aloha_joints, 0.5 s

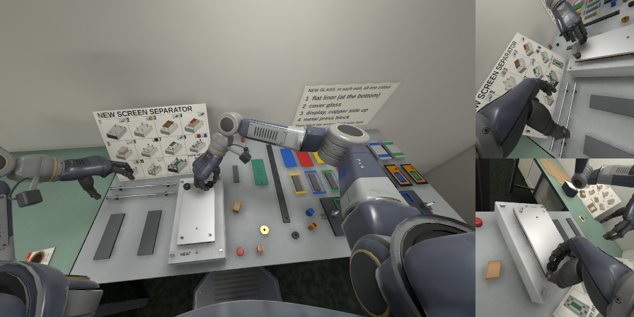R joints 14 77 -88 78 111 -71 -66, 403 64 114, 0 1 -100, -54 84 1, 19, tips 15 29 125, 24 64 126, 6 64 125, -10 40 66, -21 39 60. L joints 85 55 -57 101 85 -99 -44, 393 360 173, 0 0 -100, -65 76 0, 86, tips 15 4 125, 23 -97 126, 7 -97 125, -10 -40 66, -22 -39 60. Torso joints 568. Base. Head -6 52. Camera 109 -6 623, 62 -6 -78, -10 -99 0
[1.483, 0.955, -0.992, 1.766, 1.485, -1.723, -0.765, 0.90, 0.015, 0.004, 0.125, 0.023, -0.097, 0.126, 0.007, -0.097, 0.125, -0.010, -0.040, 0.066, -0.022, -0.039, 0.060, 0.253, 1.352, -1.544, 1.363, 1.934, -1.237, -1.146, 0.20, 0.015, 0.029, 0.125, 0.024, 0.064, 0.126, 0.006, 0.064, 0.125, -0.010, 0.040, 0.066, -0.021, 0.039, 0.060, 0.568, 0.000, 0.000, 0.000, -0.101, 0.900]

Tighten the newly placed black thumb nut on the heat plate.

[1.484, 0.955, -0.991, 1.767, 1.486, -1.724, -0.765, 0.90, 0.015, 0.004, 0.125, 0.023, -0.097, 0.126, 0.007, -0.097, 0.125, -0.010, -0.040, 0.067, -0.021, -0.039, 0.060, 0.318, 1.375, -1.590, 1.475, 1.876, -1.093, -0.917, 0.02, 0.017, 0.050, 0.117, 0.023, 0.055, 0.122, 0.006, 0.055, 0.122, -0.010, 0.040, 0.061, -0.020, 0.040, 0.055, 0.568, 0.000, 0.000, 0.000, -0.100, 0.900]
